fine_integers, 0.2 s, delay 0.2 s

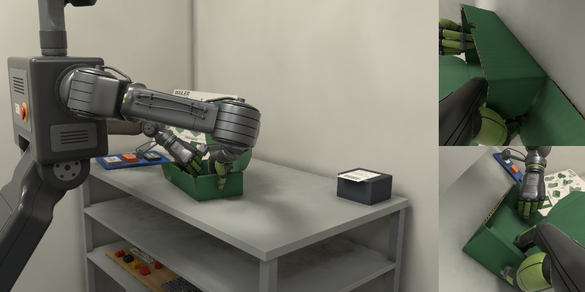R 452 -96 47, 14 16 -98, 11 98 18, 3, tips 18 38 123, 23 57 124, 7 56 123, -10 43 57, -22 42 51. L 511 125 23, 69 1 -72, 8 99 9, 0, tips 16 -36 123, 23 -48 124, 6 -49 123, -10 -43 56, -22 -42 51. Base. Camera -295 -1203 442, 55 81 -20, 83 -56 0
45229,-9577,4682,1879,29915,2564,340,1759,3814,12325,2349,5666,12445,737,5643,12312,-991,4291,5651,-2198,4183,5119,51087,12501,2292,1430,23784,645,0,1597,-3608,12296,2316,-4822,12400,571,-4949,12278,-1023,-4310,5581,-2198,-4171,5073,0,0,0

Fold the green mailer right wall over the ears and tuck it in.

45234,-9387,3660,1842,30670,1832,12,1780,4871,12020,2236,5217,12309,530,4571,11744,-992,4292,5559,-2167,4185,5138,51054,12640,2030,1375,23859,710,0,2360,-6302,10997,1977,-3690,11822,476,-3617,11495,-1060,-4259,5551,-2127,-4089,5153,8,-6,-3
